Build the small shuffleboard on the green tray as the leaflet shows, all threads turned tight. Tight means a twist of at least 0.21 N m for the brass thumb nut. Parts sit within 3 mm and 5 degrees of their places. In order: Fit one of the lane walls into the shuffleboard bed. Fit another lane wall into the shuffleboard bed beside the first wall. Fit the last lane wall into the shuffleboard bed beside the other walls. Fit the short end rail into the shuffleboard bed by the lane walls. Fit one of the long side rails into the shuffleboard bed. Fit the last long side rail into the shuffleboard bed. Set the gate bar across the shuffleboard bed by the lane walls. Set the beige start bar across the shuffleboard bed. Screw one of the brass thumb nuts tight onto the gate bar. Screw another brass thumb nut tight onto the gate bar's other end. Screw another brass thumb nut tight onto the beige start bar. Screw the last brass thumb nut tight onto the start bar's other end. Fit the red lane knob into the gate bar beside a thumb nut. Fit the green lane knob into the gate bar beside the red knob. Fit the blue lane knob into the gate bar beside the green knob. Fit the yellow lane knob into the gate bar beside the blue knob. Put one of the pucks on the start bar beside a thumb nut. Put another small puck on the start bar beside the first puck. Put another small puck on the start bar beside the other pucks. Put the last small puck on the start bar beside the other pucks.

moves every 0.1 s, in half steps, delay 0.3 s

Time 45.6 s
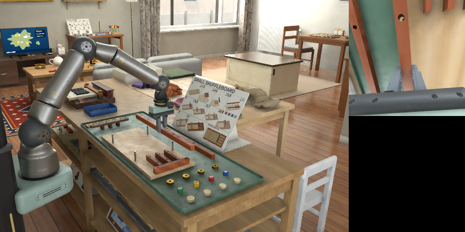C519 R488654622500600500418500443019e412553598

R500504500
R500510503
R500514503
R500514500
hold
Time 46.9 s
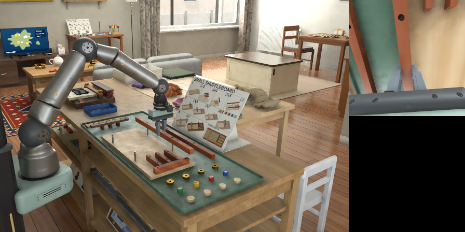C519 R488658623500600500417500444019e413554599

R500520500
R500510500
hold
hold
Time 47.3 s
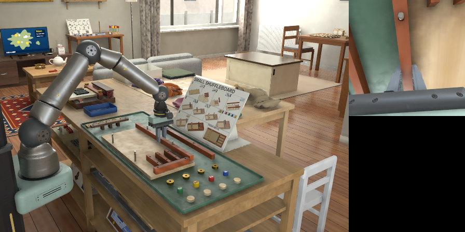C519 R488667622500600500418500443019e416558601

R499502498497500500512
hold
R500502500
hold
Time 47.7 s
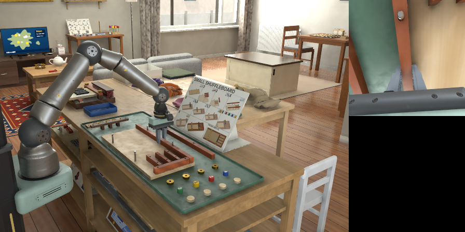C519 R488668622500600500417500444022e417558601

hold
hold
R501466502
R508434504
R537432517
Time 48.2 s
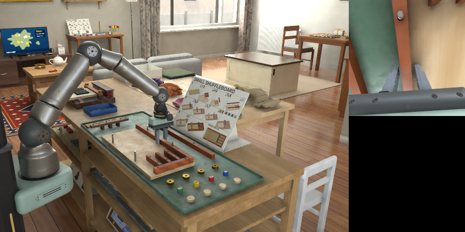C519 R488668622500600499417500444031e416558602

R571452532501500502505
R591476540
R595494542
R583508538
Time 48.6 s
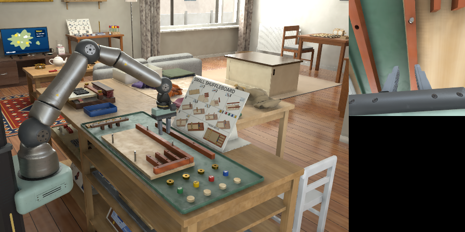C519 R494656625500600499417500444031e415556600

R563514528
R535510514
hold
R501500502
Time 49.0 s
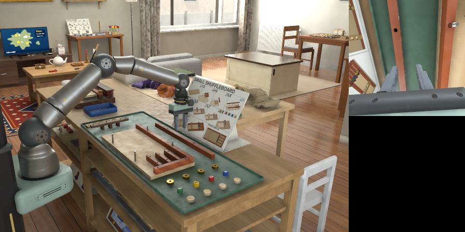C519 R513655634499600499417499444036e430571604

hold
hold
R493524510
R487550519
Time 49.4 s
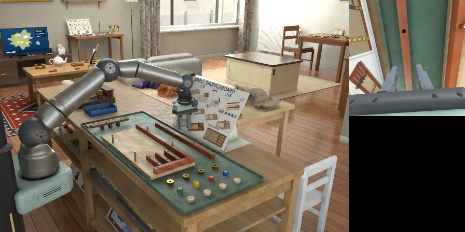C519 R516656635500600500417500444036e434576604

R488560521
R492556513
R496546508
R500532503
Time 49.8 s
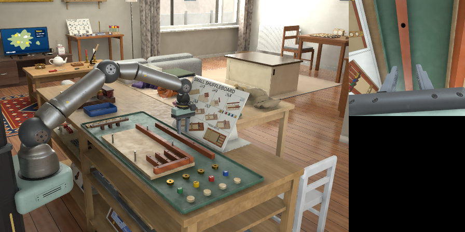C519 R514663638500600500417499444036e433578606

R500516500
hold
hold
R500500500502500499464
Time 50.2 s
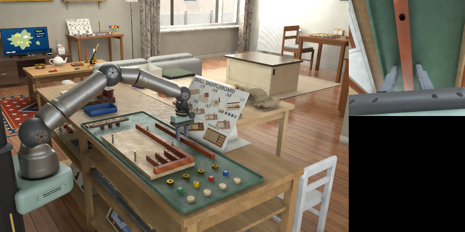C519 R513672639500600500417500444036e434582608

hold
hold
hold
hold
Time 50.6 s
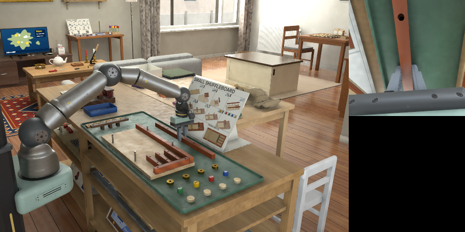C519 R513672639500600500417500444019e434582608

hold
R496466498
R487434492
R466420478
R446428463
R426444450
R414468444
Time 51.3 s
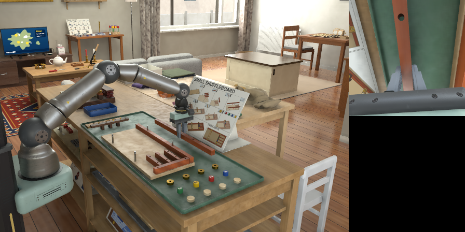C519 R512665639500600501417501444019e432577607

R412484441
R411492439
R409498440
R409500440
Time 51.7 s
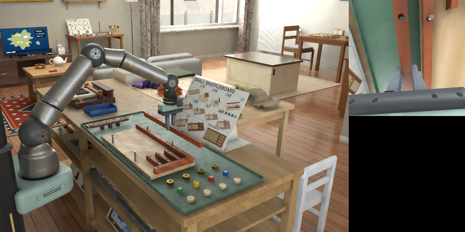C519 R497653628501600501417501444019e418558600

R409500440
R409500440
R409502440
R413504442
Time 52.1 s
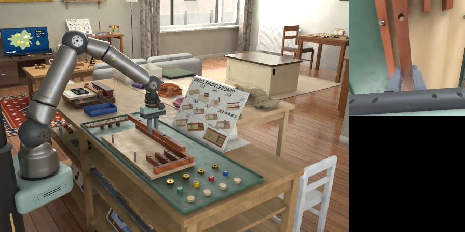C519 R477652615501600501417501444019e404545590

R427506452
R444510461
R470508480
R491502494
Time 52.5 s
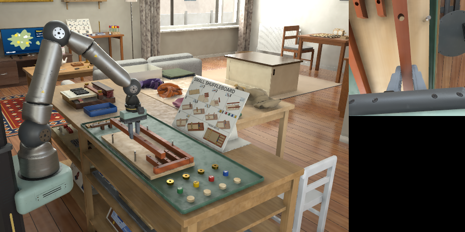C519 R457653601501600501417501444019e392536577

hold
hold
R500504500
R500508500498500501500
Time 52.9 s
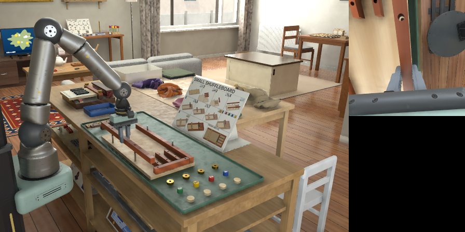C519 R449655596500600501417500444019e388533571

R502512499
R502512499
R500506500
hold
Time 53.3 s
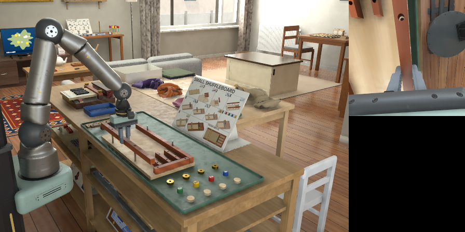C519 R449656596500600500417500444019e389534572

hold
R500514500
R500530500
R500538500
R500536500
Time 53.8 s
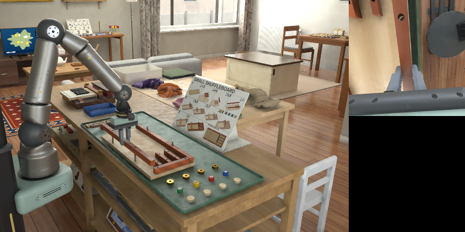C519 R449657596500600500417500444019e390534574

R500530500
R500522500
R500510500
hold
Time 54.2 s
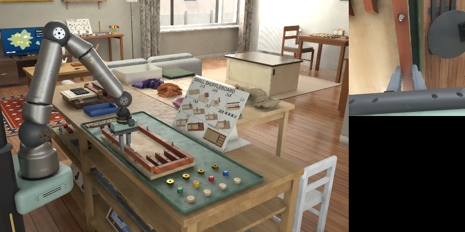C519 R449665596500600500417499444019e394537579

hold
R500502500500500500512
hold
hold
